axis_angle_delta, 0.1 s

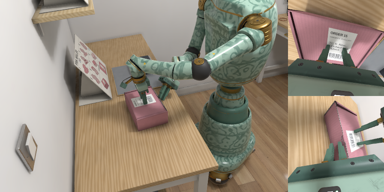R 481 124 56, 62 54 -57, 66 3 75, 14. L 582 149 88, -9 -1 -100, 7 -100 1, 40. Base. Camera 724 1086 819, -12 -79 -60, -97 22 -9

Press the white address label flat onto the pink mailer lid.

right position: 0.1 0.0 0.0; rotation: 0.55 -0.83 -0.12 0.1; gripper: 1.4
left position: -2.5 -0.1 -0.4; rotation: -0.42 0.91 -0.06 1.0
base: 0.0 0.0 0.0
